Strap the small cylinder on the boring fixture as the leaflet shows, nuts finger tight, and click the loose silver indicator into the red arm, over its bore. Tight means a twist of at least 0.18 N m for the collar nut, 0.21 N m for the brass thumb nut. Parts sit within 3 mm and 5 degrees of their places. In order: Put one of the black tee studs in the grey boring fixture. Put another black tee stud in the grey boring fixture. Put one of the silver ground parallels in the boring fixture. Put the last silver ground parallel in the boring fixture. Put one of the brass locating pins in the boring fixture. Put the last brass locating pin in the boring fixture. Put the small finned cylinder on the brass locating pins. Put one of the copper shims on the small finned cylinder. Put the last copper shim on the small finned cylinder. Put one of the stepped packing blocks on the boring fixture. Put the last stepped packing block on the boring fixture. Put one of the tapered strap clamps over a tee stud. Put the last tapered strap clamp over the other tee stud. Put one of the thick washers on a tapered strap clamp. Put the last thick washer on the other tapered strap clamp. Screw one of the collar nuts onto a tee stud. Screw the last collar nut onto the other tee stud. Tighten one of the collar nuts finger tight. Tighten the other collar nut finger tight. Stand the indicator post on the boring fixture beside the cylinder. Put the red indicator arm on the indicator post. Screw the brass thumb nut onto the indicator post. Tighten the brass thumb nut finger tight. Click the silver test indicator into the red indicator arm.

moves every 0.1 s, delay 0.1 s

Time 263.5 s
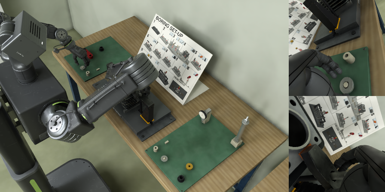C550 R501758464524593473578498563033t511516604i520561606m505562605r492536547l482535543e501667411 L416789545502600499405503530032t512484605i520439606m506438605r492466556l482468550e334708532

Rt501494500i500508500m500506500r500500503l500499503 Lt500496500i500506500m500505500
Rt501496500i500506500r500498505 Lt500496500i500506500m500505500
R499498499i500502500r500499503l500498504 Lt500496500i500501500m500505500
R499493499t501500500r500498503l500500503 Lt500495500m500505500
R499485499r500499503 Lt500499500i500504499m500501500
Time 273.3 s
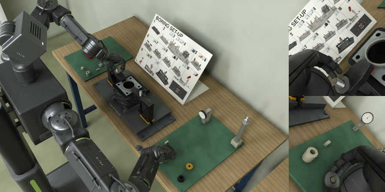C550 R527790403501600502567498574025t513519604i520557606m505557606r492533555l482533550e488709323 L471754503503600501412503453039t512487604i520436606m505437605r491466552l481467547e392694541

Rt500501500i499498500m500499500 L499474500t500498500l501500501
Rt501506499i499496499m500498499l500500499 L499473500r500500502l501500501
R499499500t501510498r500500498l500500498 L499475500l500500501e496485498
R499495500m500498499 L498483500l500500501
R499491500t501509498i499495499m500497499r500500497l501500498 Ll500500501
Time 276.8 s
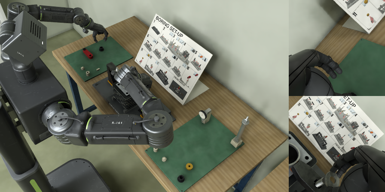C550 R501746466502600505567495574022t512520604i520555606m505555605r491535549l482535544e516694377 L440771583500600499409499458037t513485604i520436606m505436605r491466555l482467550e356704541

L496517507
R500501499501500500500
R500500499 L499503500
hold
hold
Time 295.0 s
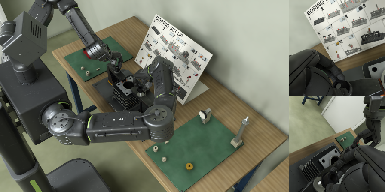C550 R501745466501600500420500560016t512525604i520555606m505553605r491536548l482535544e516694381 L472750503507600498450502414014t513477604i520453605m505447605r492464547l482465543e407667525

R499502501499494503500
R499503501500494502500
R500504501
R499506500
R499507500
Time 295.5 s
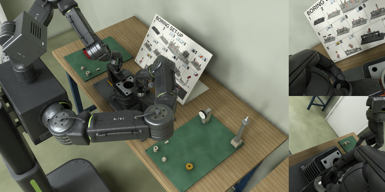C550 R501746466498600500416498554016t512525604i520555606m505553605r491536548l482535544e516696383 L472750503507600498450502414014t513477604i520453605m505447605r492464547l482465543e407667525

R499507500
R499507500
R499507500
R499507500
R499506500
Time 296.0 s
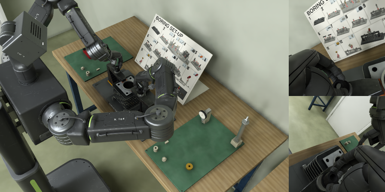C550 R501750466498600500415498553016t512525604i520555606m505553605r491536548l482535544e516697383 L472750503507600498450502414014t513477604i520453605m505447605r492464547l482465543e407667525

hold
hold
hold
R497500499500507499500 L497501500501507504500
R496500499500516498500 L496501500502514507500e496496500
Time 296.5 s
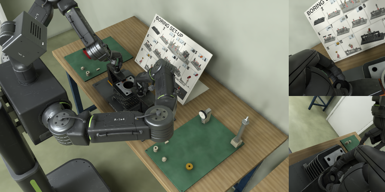C550 R501750466498600500416498554016t512525604i520555606m505553605r491536548l482535544e516698383 L472750503507600499449502414014t513476604i520453605m505447605r492464547l482465543e407667525

R496500498499536497500t502508498e497486476 L496501500502523507500
R497500499499554498500t503509498r500500499l500500499e494476470 L496500500502528505500e482505513
R497500499500564499500 L496500500501530502500e476514520
R497500500501567500500 L496500501500530501500e474520523
R496500500501566500500e494479488 L497501501500530500500e472524524
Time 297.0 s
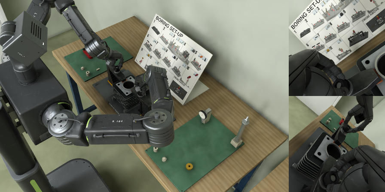C550 R501751465501600498474503596015t511526604i520554605m505553605r491536547l482535543e514689374 L471750503500600500421500439014t514475604i520451605m505446605r492464547l482465543e401669530

R496500500502566501500e498495497 L497501501500530500500
R497499501502559500500t503505499i500496499e502506504 L497501502500526500500t499496499i499504499m500503499
R498499503501542500500t501501500i500499500m500499500 L498501502499518502500t500499500i500501500m500501500
R499499504498524500500t501499500i500501500m500501500 L499502502498510504500t500501500i500499500m500499500
R499501505494510502500t501499500i500502500m500502500 L501503502496504507500t499502500i500499500m500498500
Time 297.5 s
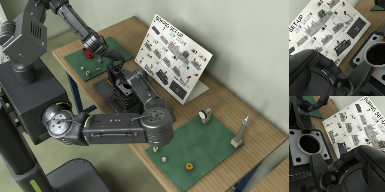C550 R500751465498600498532503595017t510524604i520555606m505553605r491536547l482535543e514687374 L471750503498600499408498462016t515476605i520450606m505446605r492464547l482465543e394673534

R500502505489504503500t501498500i500503500m500502500 L502503503495502511500t499502500i500498500m500497500
R501503505486501505500t501498500i500503500m500503500 L504504503494500514500t499502500m500497500
R501504506483500506500t502494500i500507500m500510501r500500501l500499502 L505504503494500516500t499507500i500490499m500493500r500500501l500501502
R502505506482500507500t503492500m500514501r500497503l500499503 L505506503493500517500t498510499i499485499m500493500r500503503
R500505508484500506500t504493500m500516503r500498505l501498504 L505505504494500516500t498509499i500484498m500495500r500502505l501501505
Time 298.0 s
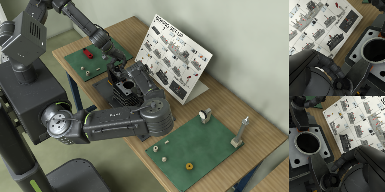C550 R500752467492598480535521591028t511517605i520562606m505553602r491535548l482534544e514685383 L472752504480598492409479464032t514484605i520441605m505439605r492465548l481466544e399673532

R497505511489500504500t502497500m500518504r500499503l501499504e498495528 L506503508t499503500i499493500r500501503l500500503
R494501513m500502501r500500502l500500503 L506500510t499498500i500500501r500500502l500500502
R494499513m500496500r500500502l500500502 L506499511i500503501r500500502l500500501
R497499514t500503500 L508499510t500496500r500501502l500500501
R502499513t500504500r500500502l500500501 L511500507r500500502
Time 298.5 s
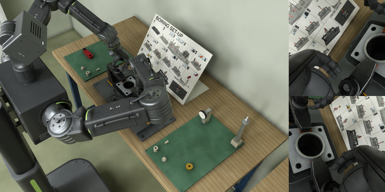C550 R499753471489595471534531589041t513511605i520563606m505565606r492534553l482533549e513683392 L474753507471595488412469465039t512488604i520436605m505437605r492467553l482466547e402674532

R508500511t499506500r500500502l500500501 L514500502t501496500r500500502l500500501
R512500508t499508499 L514500497t502494500l501501502
R514500503t497508499 L512500491t503492500l501501502
R514500496t495507499r500500501l501500501 L508500487500500500500
R513500491t492507499 L503500484t507493500
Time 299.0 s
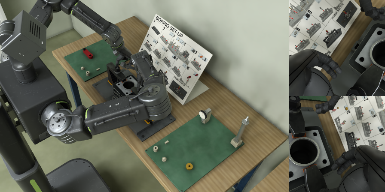C550 R502752475489595471534531589037t520514605i520563606m505564606r492534555l482533550e513684394 L478753507471595488412469465036t507485604i520436605m505437605r492467555l482467550e405675531

R510501486t489505499 L498500483t509495500
R505501483t488502499 L494500484t512498500e501495497
R499501482t491497500 L489500486t515501501e497495499
R492500484t495495500 L486500490t516506502e493496501
R487499489t499493501 L483500497t513511502e491499504
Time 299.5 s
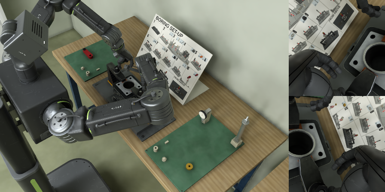C550 R505753470489595471534531589030t507521603i520563606m505564606r492534556l482533550e514685389 L478753503471595488412469465023t516472602i520436605m505437605r492467555l482467550e405673530

R484499496t501494501 L484500506t506515502e490501505
R485499504t503495501 L489500513t500514502e491502505
R487500509t506496501 L496501515t495505501
R491500512t508499501 L502501513t493502500
R497499513t507502500 L507500511t492497500
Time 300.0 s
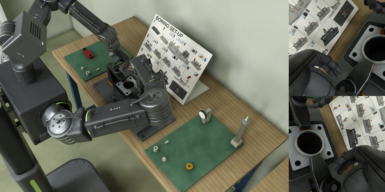C550 R499753470489595471534531589042t509509604i520563606m505564606r492534556l482533550e513684391 L474753506471595488412469465041t519489605i520436605m505437605r492467555l482467550e402674532

R502499514t506505500 L511500507t491496499
R507499513t505508500 L513499503t492493499
R511500509t502510500e499500507 L514500498t493490499
R513501504t499510499 L512500492t498488499
R514500496t498506499 L508499487t502488500
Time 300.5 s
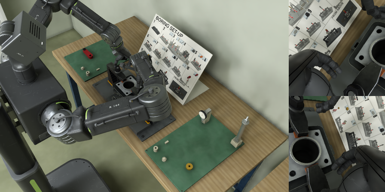C550 R501753475489595471534531589036t518515605i520563606m505564606r492534556l482533550e513684394 L478753508471595488412469465039t506487604i520436605m505437605r492467555l482467550e405675531

R511500490t495504500 L503499484t505491500
R508499486t493502500 L497499484t506497500
R502500484t492498501 L492499485t509501501
R497500484t495494501 L487500489t510505501
R491500486t496491501 L484500494t509509502
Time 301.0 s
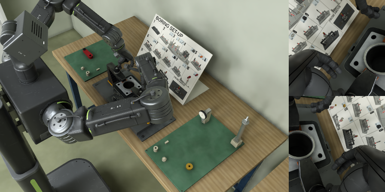C550 R505753471489595471534531589025t512526603i520563606m505564606r492534556l482533550e514684390 L478753504471595488412469465023t511472602i520436605m505437605r492467555l482467550e406674530

R487500489t498487501 L483501499t507513502
R485500493t501485502 L484501503t502517503e491499504
Rt505486501 Lt497519503
Rt507491501 L492500505t494516502
R496499502t505499500 Lt493510500
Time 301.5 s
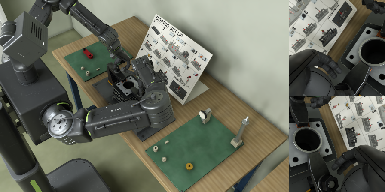C550 R501753468489595471534531589041t511510604i520563606m505564606r492534556l482533550e514684389 L474753504471595488412469465040t517489605i520436605m505437605r492467555l482467550e403673531

Rt502504500 Lt495499500
Rt501506500 Lt497494500
Rt500506500
Rt500506500 Lt500495499
Rt500506500 Lt500495499
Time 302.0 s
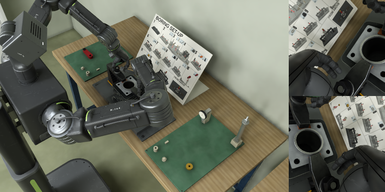C550 R501753468489595471534531589039t512512605i520563606m505564606r492534556l482533550e514684389 L473753504471595488412469465039t513488605i520436605m505437605r492467555l482467550e402673531

R497500503t500506500 L500500504t500495499
R493500507 L501500508t500495500
R492499511t501507499 L503499511t500495500
R494499514t502508499 L506499512
R499499515t503509499 L509500510t500494499
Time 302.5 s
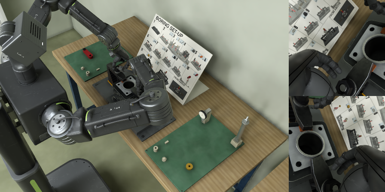C550 R499753470489595471534531589040t512511605i520563606m505564606r492534556l482533550e513684391 L474753507471595488412469465039t512488605i520436605m505437605r492467555l482467550e402674532

R505499514t502511499 L512500505t501493499
R510500510 L514500499t502492499
R512501504t499503500 L514500493t503491499
R513500498t499499500 L510499488t505492499
R511499493t499495501e501500494 L505499485t506494500
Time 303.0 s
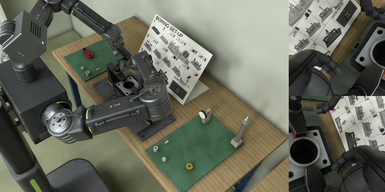C550 R502753475489595471534531589030t513521604i520563606m505564606r492534556l482533550e513685394 L479753508471595488412469465033t509482603i520436605m505437605r492467555l482467550e405675531

R508499489e501499491 L499499484t507497500
R504499486500500500500t499494501 L493499484t507502501
R499500484t497492500 L489499488t506505502
R494500484t496490501 L486499492t503508502
R489501487t496486501 L485500498t500510502
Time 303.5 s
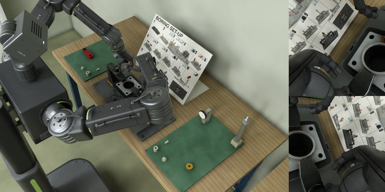C550 R505753471489595471534531589026t512525603i520563606m505564606r492534556l482533550e514684390 L478753503471595488412469465026t518475603i520436605m505437605r492467555l482467550e406674530

R485501491t499483501 L485500503t497512502e490499504
R483500497t503482501 L487500509t494513501e490500504
R483499504t506486501 L491499513t492511500
R487499510t508493501 L497500515t491508500
R493500514t503504501 L503500515t490504499
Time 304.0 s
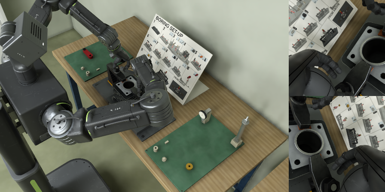C550 R499753470489595471534531589045t512506605i520563606m505564606r492534556l482533550e513684390 L474753505471595489412469465041t514490605i520436605m505437605r492467555l482467550e402674531

R500501514t501508500 L510501510t496498500
R505500511t500508500 L513500504t499495500
R509500507t499507500 L513499498t502494500
R511499504t498507499 L511499493t503494500
R513500499t496505499 L509499489t505493500
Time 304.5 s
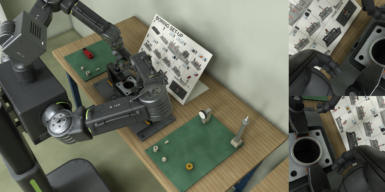C550 R501753475489595471534531589036t516515605i520563606m505564606r492534556l482533550e513685394 L478753508471595488412469465041t507489604i520436605m505437605r492467555l482467550e405675531

R513500494t495504499e501500494 L506500486t507492500
R511500488 L501499484t510493500
R507500484t493499500 L495499483t512495500
R500500483 L490499485t515498501
R494499484t497494501 L486500488t517502501
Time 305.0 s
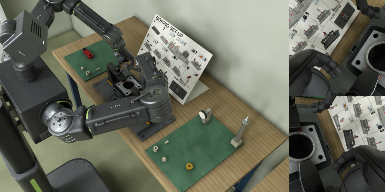C550 R505753471489595471534531589028t510523603i520563606m505564606r492534556l482533550e514685391 L478753504471595488412469465024t512473602i520436605m505437605r492467555l482467550e406674530

R488499487t499491501 L484500495t514509502
R485499491t501490501 L484500502t507513502
R483499499t504489501 L487500509t501513502e491500504
R484499505t507491501 L493500513t494506501
R488499511t510495501 L499500514
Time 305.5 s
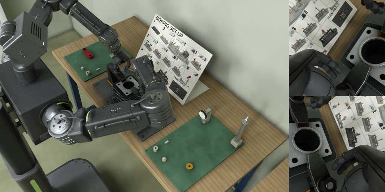C550 R501753469489595471534531589040t508510604i520563606m505564606r492534556l482533550e514684389 L474753504471595488412469465038t523487605i520436605m505437605r492467555l482467550e403674531

R493500513t507500501 L504500513t492499500
R500500514t505502500 L509500510t491497499
R505501512t501504500 L513500505t491494499
R509500508t498505500 L514499500t492491499
R512500504t496505500 L513499494t497489499
